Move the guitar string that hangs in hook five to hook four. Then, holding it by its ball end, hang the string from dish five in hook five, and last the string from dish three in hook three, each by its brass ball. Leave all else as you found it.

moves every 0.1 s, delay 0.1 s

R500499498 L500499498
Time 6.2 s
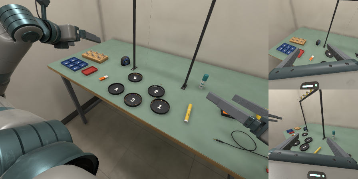C541 R577576323468517593591532525128e608642230 L445555392523547585597484482128e368580322 E538541

E500490
E500467
R500499499 E500441
E500426
E500434
hold
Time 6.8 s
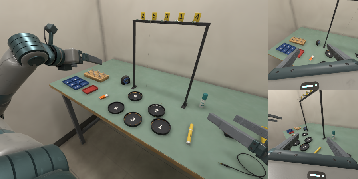C528 R577581323468517593591532525128e608647229 L445560391523547585597484483128e368585321 E538528

hold
hold
hold
hold
hold
hold
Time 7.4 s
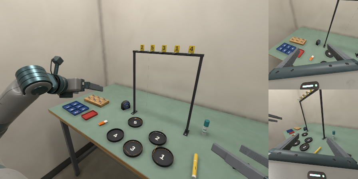C522 R577583323468517593591532525128e608650229 L445562391523547585597484482128e368587321 E538522

L506496500500501501496
L513493503499502502484
L526488507497505503500
L538483510496507504483
L550478514494510506500
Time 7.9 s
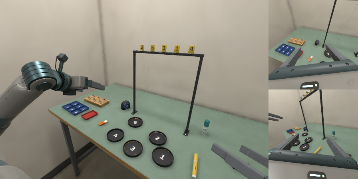C522 R577583323468517593591532525128e608650229 L452560394526550583597486479095e370579327 E538522

L558474516494511507484
L563472518493512508500
L565472518493512508484
L565472518493512508500
L564471518493513507483e546439529
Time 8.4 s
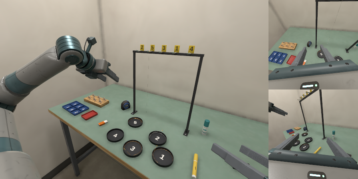C522 R577583322468517593591532525128e607650229 L478549402532561572593494464063e383550342 E538522

L564471518493513507500e550444527
L564471519493513507487e554448525
L563472520494512507500e557452522
L559473521495511506495e558457519
L551477522496509505500e553466515
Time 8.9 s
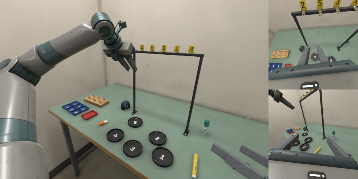C522 R577583322469517593591532525128e607650229 L504538411536572559586499448028e406528352 E538522

L540480522497507503500e546474512
L526486518499504502500
L515490513
L507495507501501500500
hold
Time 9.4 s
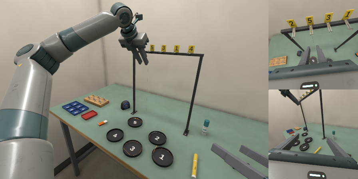C522 R576583322468517593591532525128e607650229 L515533418537576554582500443028e419520355 E538522

L501498500
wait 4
L500498497
L500497496
hold
hold
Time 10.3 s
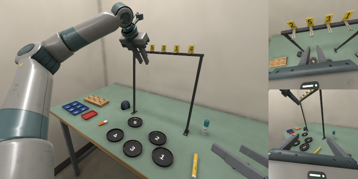C522 R577583322468517593591532525128e607650229 L516533418538575554582500443028e419520355 E538522

hold
L503499502500500500497
L506499506500500500488
L512499513
L516499517500500500497
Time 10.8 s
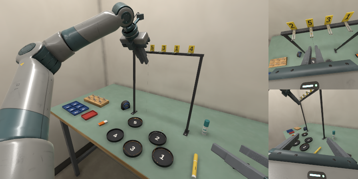C522 R577583322468517593591532525128e607650229 L517533420538575554582500443016e421519356 E538522

L517499517
L513500513
L507499507
hold
L501498499
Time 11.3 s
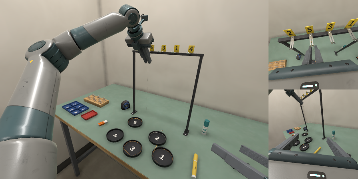C522 R576583322468517593591532525128e607650229 L522533426538576553582500443013e426518357 E538522

L501499498501500500487
L501499498
hold
hold
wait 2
L500497498
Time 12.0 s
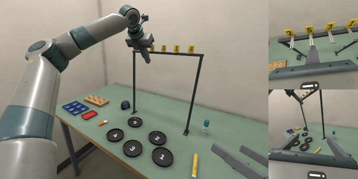C522 R576583322468517593591532525128e607650229 L522533426538575554582500443000e426518357 E538522

L499495497
L497493494
L494492490
L491493483e492502498
L489495477e489504498
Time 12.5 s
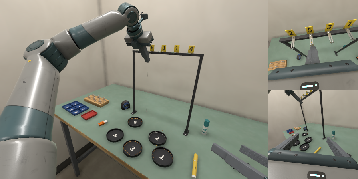C522 R576583322468517593591532525128e607650229 L521531423538575554582500443000e425517356 E538522

L494497470
L503498466
L520498462
L536498460
L548499461e533482501
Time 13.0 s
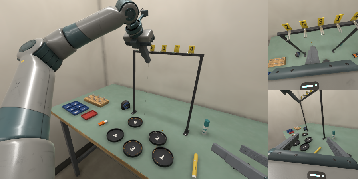C522 R577583322468517593591532525128e608650229 L524530410538575554582500443000e424515355 E538522

L554499462e540481502
L556499463e544481501
L556499463e547480499
L555499464e547481497
R500499498 L551499466e546483496
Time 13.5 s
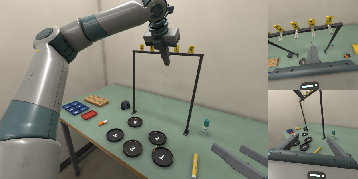C522 R576583322468517593591532525128e607650229 L544530397537575554582501443000e437508355 E538522

L541499472
L529499480
L516499488
hold
hold
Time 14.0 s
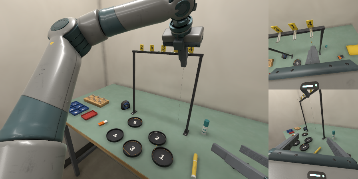C522 R576583322468517593591532525128e607650230 L559530388537575554582500443000e451502353 E538522

hold
hold
hold
hold
hold
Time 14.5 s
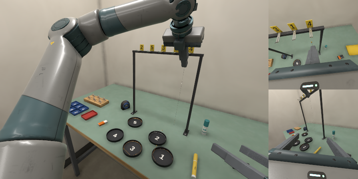C522 R576583322468517593591532525128e607650229 L559530388538575554582500443000e451502353 E538522

hold
hold
hold
hold
hold
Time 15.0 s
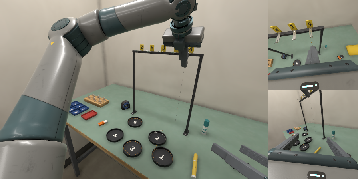C522 R576583322468517593591532525128e607650229 L559530388538575554582500443000e451502353 E538522

L502499502
L504499505
L508499509
L510500512
L511500514
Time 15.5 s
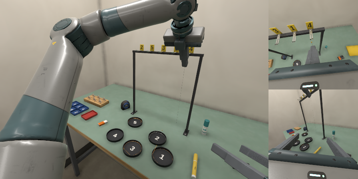C522 R576583322468517593591532525128e607650229 L561531390538575554582500443000e454503353 E538522

L510500514
L508501511
L506503508
L504504505e507507505
L503504503
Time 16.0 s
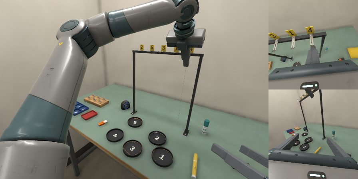C522 R576583322468517593591532525128e607650230 L564532396537575554582500443000e457504354 E538522

hold
hold
hold
hold
hold
L500499499500500500520
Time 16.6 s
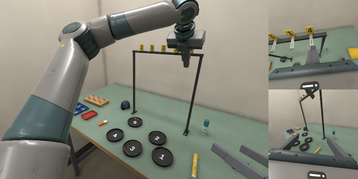C522 R576583322468517593591532525128e607650230 L565533396538575554582500443000e457505355 E538522

hold
hold
L499499498
L498499497
L496500494
L492501488
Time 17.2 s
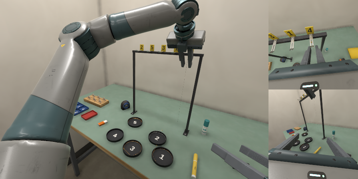C522 R576583322468517593591532525128e607650229 L565533396538575554582500443020e457505355 E538522

L485503478
L481504473
L481504473
L486503479
L492502488
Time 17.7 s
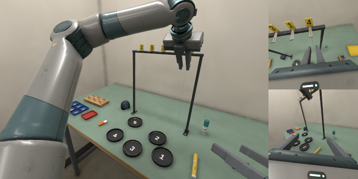C522 R576583322468517593591532525128e607650230 L559534388538575554582500443020e450503354 E538522

Le500504503
hold
L500499498499501500500
hold
hold
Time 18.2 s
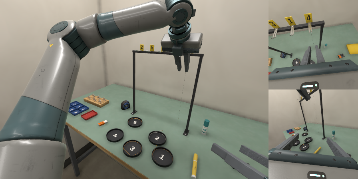C522 R576583322468517593591532525128e607650229 L558535386538575554582500443020e449504354 E538522

L497503500500499500500
L493510502500498500500
L486522505500497500500
L479533508499496500500
L472543512499495501500e479523512
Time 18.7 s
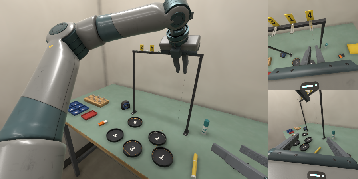C522 R576583322468517593591532525128e607650230 L555540387537576554583500444020e446507356 E538522

L468550514498494501500e477527513
L466555515498493501500e476529513
L465557514498492501500e476529511
L465556514498492501500e476523507
L465556514498493501500e476519503
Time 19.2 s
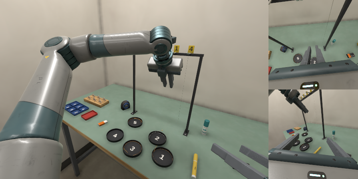C522 R576583322468517593591532525128e607650229 L541562393531577555588499452020e435518360 E538522

L465556514498493501500e477518502
L465556514499493501500e479516501
L465556514499493501500e481517502
L465556514498493501500e483513500
L465556514498493501500e484515501
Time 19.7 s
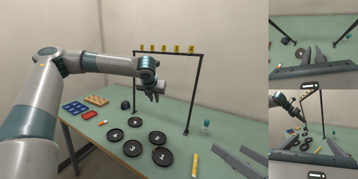C522 R576583322468517593591532525128e607650229 L528583399525579557592499461020e427524360 E538522

L466555514498493501500e487518502
L469554514499493501500e491513502
L474552512499494501500e496512503
L481546510499495501500e502505503
L488538507e507503504
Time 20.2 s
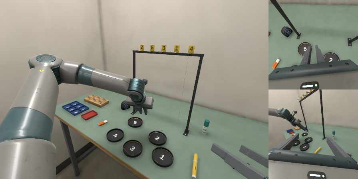C522 R577583322468517593591532525128e607650229 L514609406518580557596500471020e421530361 E538522

L494527504
L498517502
L500508500
L500503500
hold
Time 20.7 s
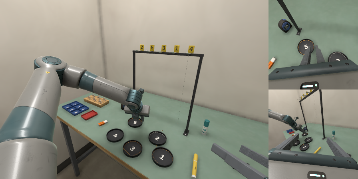C522 R577583322468517593591532525128e607650229 L512619408516581557596500472020e422531362 E538522

hold
hold
L501501500
L501504502500499500495
L502508505e511497503
L502511507500500500500e515493502
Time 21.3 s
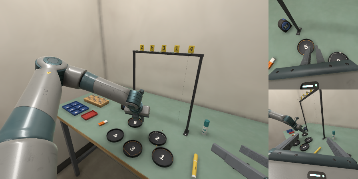C522 R577583322468517593591532525128e607650229 L512621409516581557596500473015e424532362 E538522

L503511507
L502508506
L501504503
L500501500500500500497
hold
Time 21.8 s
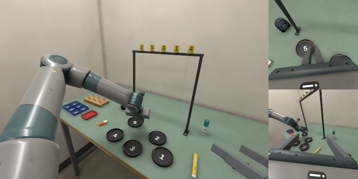C522 R576583322468517593591532525128e607650229 L513625412516581557596500473014e427530363 E538522

L500499498500500500488
hold
L500499499
hold
hold
L500494499500500500504
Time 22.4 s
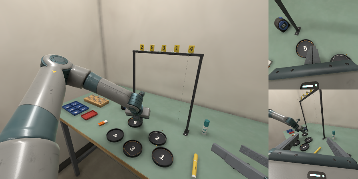C522 R576583322468517593591532525128e607650229 L513625412516581556596500473002e427530363 E538522

L500487499
L500475499
L500463498501501500500
L501450498501503500500e489480488
L501439498501504500500e485478485
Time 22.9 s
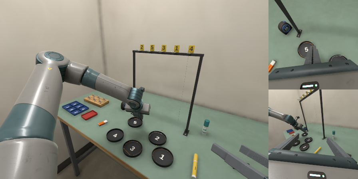C522 R576583322468517593591532525128e607650229 L512617412517581557596500472002e425527361 E538522

L501432499500506500500e483477483
L500428499500506500500e484477482
L500426499501507500500e486478482
L501426499501507500500e488479483
L500426499501507500500e491480484
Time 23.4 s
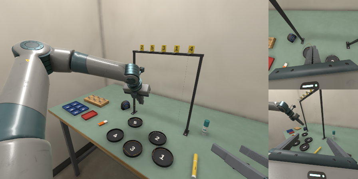C522 R577583322468517593591532525128e607650229 L513585412522580555593500463002e416516352 E538522

L501426500501507500500e494480485
L500426500501507500500e497481486
L501426500501507500500e500481487
L501426499501507500500e503481488
L501425499501507500500
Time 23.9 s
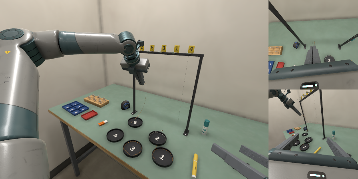C522 R577583322468517593591532525128e607650229 L513555412528580553588500453002e414508346 E538522

L500425500501507500500
L500426500501507500500
L502429502501506500500
L504435504501505500500
L506447507501504499500
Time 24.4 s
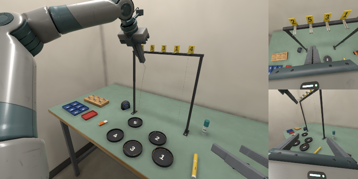C522 R577583322468517593591532525128e607650229 L513525414533579551583500445002e420499341 E538522

L508460510501503499500
L507475510
L506486508
L504493504
hold
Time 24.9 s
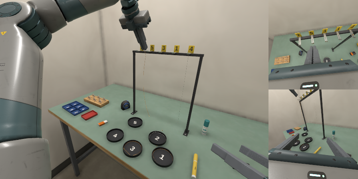C522 R576583322468517593591532525128e607650229 L516514418535579550582500443002e427495341 E538522

L501498499
hold
hold
hold
hold
